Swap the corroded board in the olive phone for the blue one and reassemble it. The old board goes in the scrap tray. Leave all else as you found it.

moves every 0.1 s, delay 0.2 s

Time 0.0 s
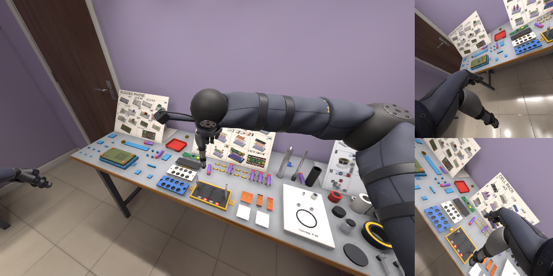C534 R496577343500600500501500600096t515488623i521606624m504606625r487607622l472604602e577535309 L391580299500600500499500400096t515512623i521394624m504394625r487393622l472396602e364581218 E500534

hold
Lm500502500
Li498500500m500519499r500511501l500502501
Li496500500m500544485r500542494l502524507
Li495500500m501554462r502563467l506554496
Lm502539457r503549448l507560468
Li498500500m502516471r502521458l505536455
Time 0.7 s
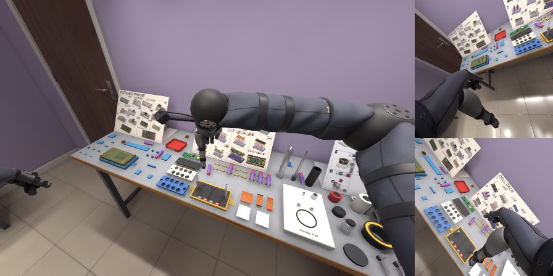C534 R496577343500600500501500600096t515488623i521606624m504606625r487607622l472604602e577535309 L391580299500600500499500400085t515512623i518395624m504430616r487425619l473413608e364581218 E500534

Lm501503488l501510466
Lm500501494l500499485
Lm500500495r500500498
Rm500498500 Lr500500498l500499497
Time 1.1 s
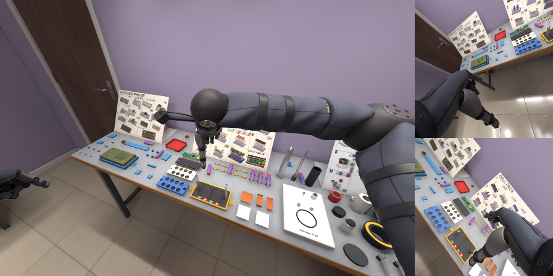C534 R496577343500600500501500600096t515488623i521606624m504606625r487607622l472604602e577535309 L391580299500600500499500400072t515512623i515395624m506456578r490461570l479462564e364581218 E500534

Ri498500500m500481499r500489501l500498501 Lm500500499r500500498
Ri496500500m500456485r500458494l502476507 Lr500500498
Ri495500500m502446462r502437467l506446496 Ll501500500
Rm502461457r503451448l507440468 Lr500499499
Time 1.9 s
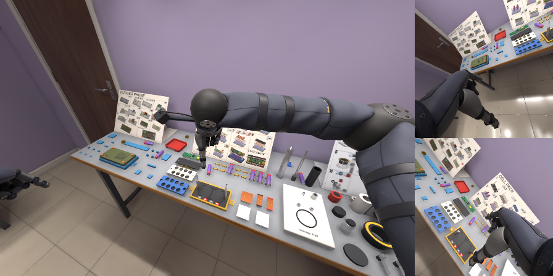C534 R496577343500600500501500600071t515488623i516605624m506544580r490539572l479538569e577535309 L391580299500600500499500400072t515512623i515394624m506456574r490460567l479461560e364581218 E500534

R500497500l500501497 L500497500
R500490500e500491500 L500490500e500491500
R500482500e500482500 L500482500e500482500
R500476499e500477500 L501476499e500477501
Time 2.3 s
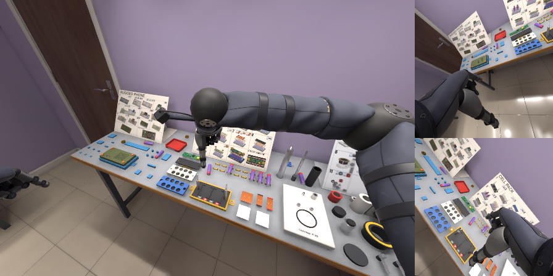C534 R496576343500600500501500600072t515488623i515606624m506544575r490540567l478539560e576535309 L391579299500600500499500400072t515512623i515394624m506456574r490460566l479461560e364581218 E500534

R501475499e500476499 L501474499e499476502
R500476500e500478500 L500476500e499477501
R500482501e500481500 L500482500e501480499
R500489500e500486501 L500490500e502486496
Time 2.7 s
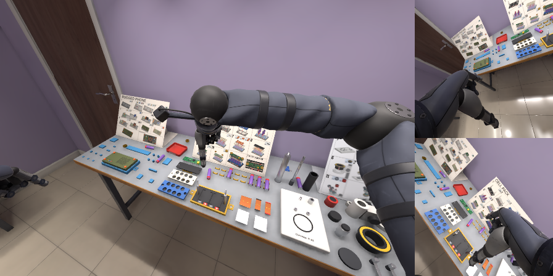C534 R496575343500600500501500600072t515488623i515606624m506544574r490540566l478539560e576535309 L391578299500600500499500400072t515512623i515394624m506456574r490460566l479461560e364581219 E500534

hold
hold
hold
hold
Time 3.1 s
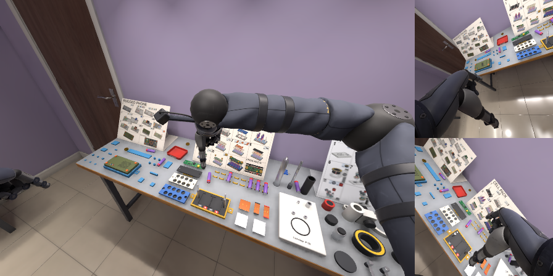C534 R496577343500600500501500600072t515488623i515606624m506544574r490540566l478539559e576535309 L391580299500600500499500400072t515512623i515394624m506456574r490460566l479461560e364581218 E500534

L500499500
hold
L501500501
L502502503500501500500
L504504504500502499500e500503503
L505506505500502499500e501506505
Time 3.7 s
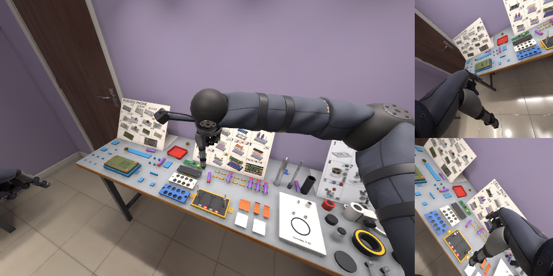C534 R496576343500600500501500600072t515488623i515606624m506544574r490540566l478539559e576535309 L391580299500600500499500400072t515512623i515394624m506456574r490460566l479461560e364581218 E500534

L507508507500503498500e501506506
L509509509500504498500e501506507
L511510511500505498500e500507508
L513511512500505498500e500507509
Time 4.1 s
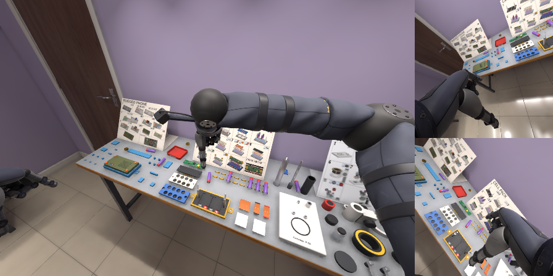C534 R496576343500600500501500600072t515488623i515606624m506544574r490540566l478539559e577535309 L393582301501600500496500400072t515512623i515394624m506456574r490460566l479461560e365583220 E500534

L515513513500506498500e500508509
L517514514501507498500e502508512
L519515514501507497500e503509514
L521515515501508497500e502509514
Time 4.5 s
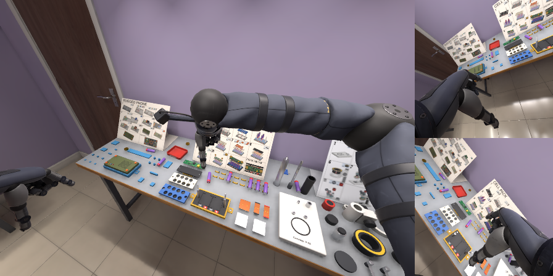C534 R496577343500600500501500600072t515488623i515606624m506544574r490540566l478539560e577535309 L399587306504600499488500401072t515512623i515394624m506456574r490460566l479461560e365585224 E500534

L523516515501509498500e502507516
L525516515501509498500e503508517
L527516514501509498500e503507518
L528516513501510499500e503506518
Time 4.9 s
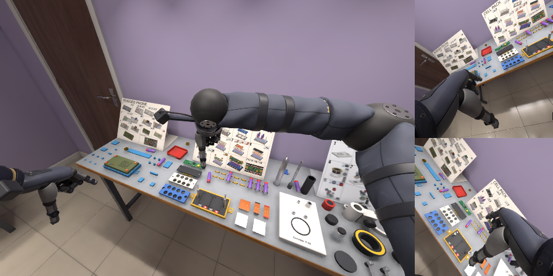C534 R496576343500600500501500600072t515488623i515606624m506544574r490540566l478539559e577535309 L406593312507600499478501402072t515512623i515394624m506456574r490460566l479461560e365588230 E500534

L530516511501510499500e503505518
L530515511501510499500e503504519
L531516509501511500500e503503519
L530516508501511500500e503502518
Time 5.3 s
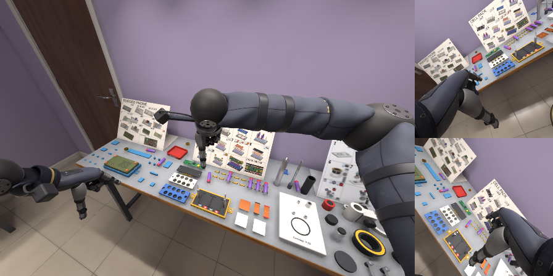C534 R496576343500600500501500600072t515488623i515606624m506544574r490540566l478539559e576535309 L420601318509600499463502407072t515512623i515394624m506456574r490460566l479461560e366590238 E500534

L529515506501511500500e503501518
L528515505501510501500e502500517
L527515503501510501500e503499516
L525514501501510501500e502497515
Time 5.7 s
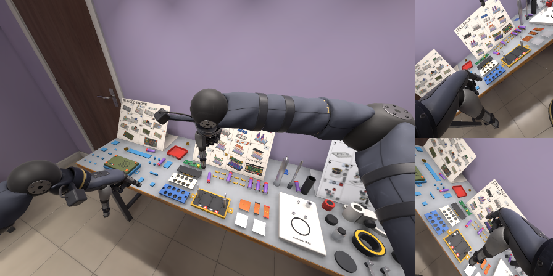C534 R496577343500600500501500600072t515488623i515606624m506544574r490540566l478539559e576535309 L432608322508600498448503415072t515512623i515394624m506456574r490460566l479461560e367591246 E500534

L522514500501509501500e502496514
L520513500501508502500e501496513
L518512499501508502500e502495513
L516511498501507502500e501495511
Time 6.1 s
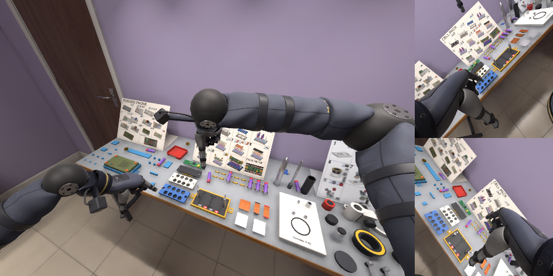C534 R496577343500600500501500600072t515488623i515606624m506544574r490540566l478539559e576535309 L442613323506600499437503422072t515512623i515394624m506456574r490460566l479461560e369590253 E500534

L513510498501506501500e501495509
L511509498501506501500e501495508
L509508498501505502500e501495507
L507507498500504502500e500496506
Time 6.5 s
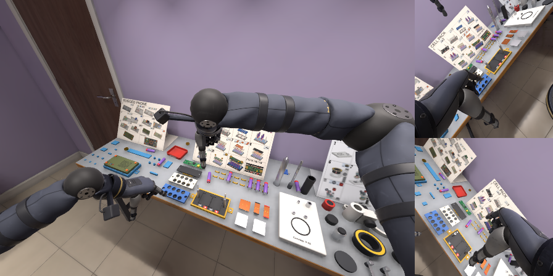C534 R496576343500600500501500600072t515488623i515606624m506544574r490540566l478539559e576535309 L450619322503600499428501430072t515512623i515394624m506456574r490460566l479461560e369588258 E500534

L506505498500503501500e501497505
L504504499e500498503
L503502499500501500500
L501501499500501500500
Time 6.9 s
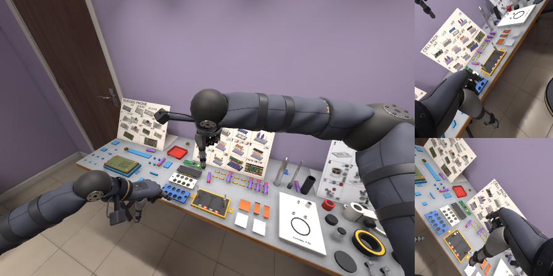C534 R496577343500600500501500600072t515488623i515606624m506544574r490540566l478539559e576535309 L453622321500600500424500435072t515512623i515394624m506456574r490460566l479461560e370587261 E500534

hold
hold
hold
R499501499499500501500
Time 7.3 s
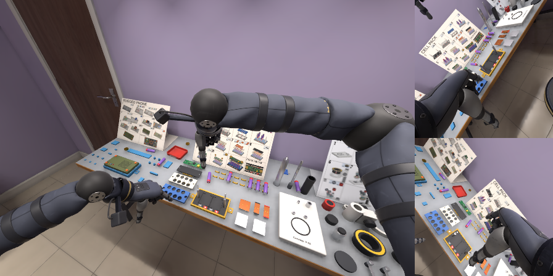C534 R496576343500600500501500600072t515488623i515606624m506544574r490540566l478539559e576535309 L454623321500600500423500436072t515512623i515394624m506456574r490460566l479461560e370586261 E500534

R498503497497500503500
R496505494495500505500
R493506491492500508500
R491508488489500511500
R489508485487501514500
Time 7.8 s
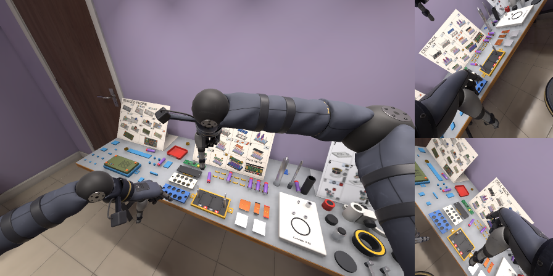C534 R495578341496600496501504600072t515488623i515606624m506544574r490540566l478539559e577537310 L454623321500600500423500436072t515512623i515394624m506456574r490460566l479461560e370586261 E500534

R487508482485501516500e511516500 L500500500
R486505479482502519500
R485502477479503521500
R485497476476504523500
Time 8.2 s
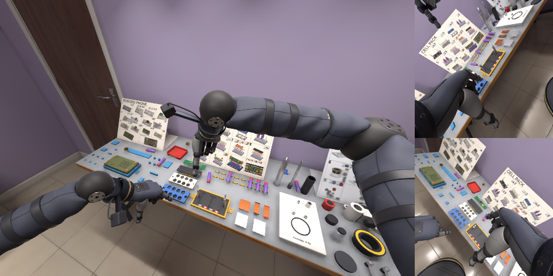C534 R489581334477595478499522597072t515488623i515606624m506544574r490540566l478539559e580543310 L453623321500600500423500436072t515512623i515394624m506456574r490460566l479461560e370586261 E500534

R485491477474505526500
R487484478471507528500e519530493
R491477481468508529500e519532491
R496470486466510530500e520536488
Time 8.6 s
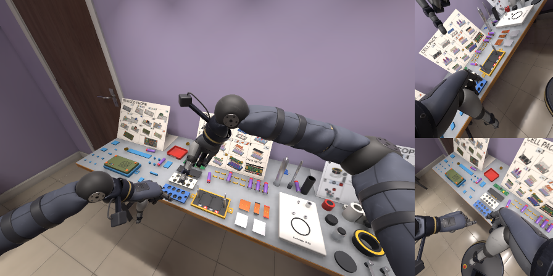C534 R482580325450574455493548587072t515488623i515606624m506544574r490540566l478539559e586555309 L453623321500600500423500436072t515512623i515394624m506456574r490460566l479461560e370586261 E500534

R503464494464511530500e521537485
R510459503462512531500
R519457512459514532500
R530457521457515532500
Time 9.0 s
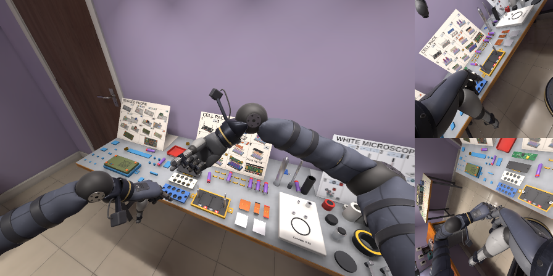C534 R478564317420512442472579554072t515488623i515606624m506544574r490540566l478539559e594569304 L453623321500600500423500436072t515512623i515394624m506456574r490460566l479461560e370586261 E500534

R541461531455515532500e523534471
R552467540454516532500e523531467
R563476547453516532500e523529464
R572487551452516533500e522527461
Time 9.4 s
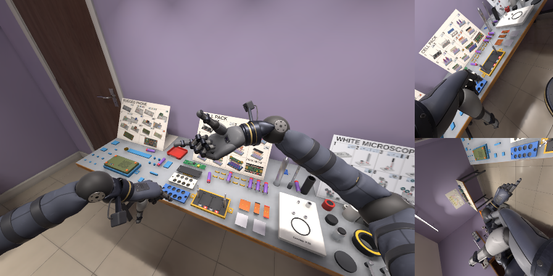C534 R487546324418452468445582517072t515488623i515606624m506544574r490540566l478539559e603584294 L453623321500600500423500436072t515512623i515394624m506456574r490460566l479461560e370586261 E500534

R580501553451516533500e521523459
R585514551451516533500e521518457
R587528545451515532500
R587539537452515532500
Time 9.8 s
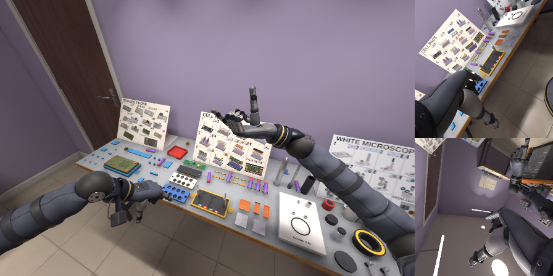C534 R521536350457420542410541485072t515488623i515606624m506544574r490540566l478539559e613594278 L453623321500600500423500436072t515512623i515394624m506456574r490460566l479461560e370586261 E500534

R584549528453515532500
R579556517454514532500
R572561506455514531500e517493460
R563563495455514530500e515489463
